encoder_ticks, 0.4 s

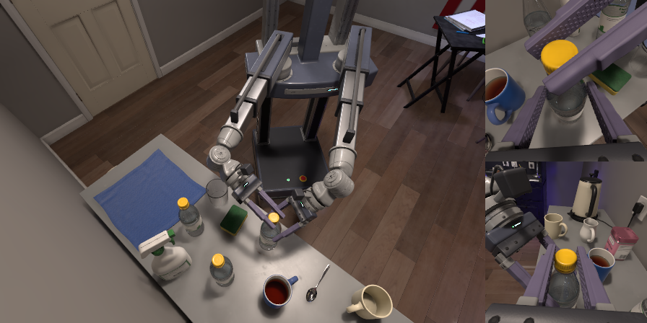R joints 26 105 105 70 -69 97, 769 -289 213, 71 62 -32, 66 -75 0, 31. L joints -23 151 172 43 -61 118, 763 -294 137, 21 -74 -65, -96 -27 0, 61. Torso joints 602. Camera 1026 -389 868, -58 3 -81, 8 100 -2
2343,105,105,2840,1268,3156,31,1781,151,172,2532,1353,3387,61,602

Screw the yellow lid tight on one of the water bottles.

2302,77,77,2782,1491,3268,26,1780,151,172,2530,1356,3392,52,602
